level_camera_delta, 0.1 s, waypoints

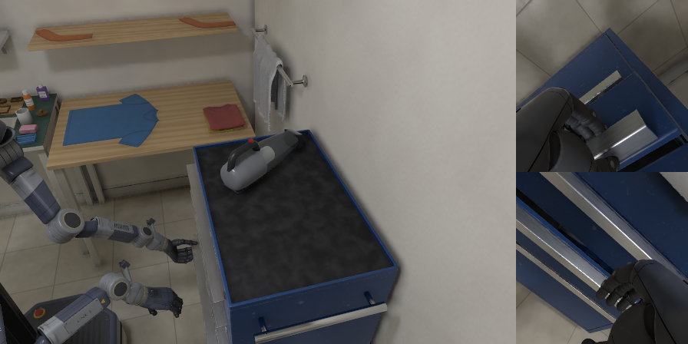R -304 1167 691, 0 100 0, 94 0 33, 49, tips 15 15 124, 21 78 126, 4 78 125, -13 79 121, -28 81 109. L -265 1293 1053, 96 14 26, 13 -99 3, 9, tips 16 -27 124, 20 -53 125, 5 -47 123, -13 -52 122, -27 -62 109. Base. Camera 1826, 0 64 77, 100 0 0

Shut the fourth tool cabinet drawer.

R500501500500500500501t500500500i500500499m500500500r500499500l500500499 L528501508499501502491t504464485i499520491m500504498r501505498l501501500 B500500500
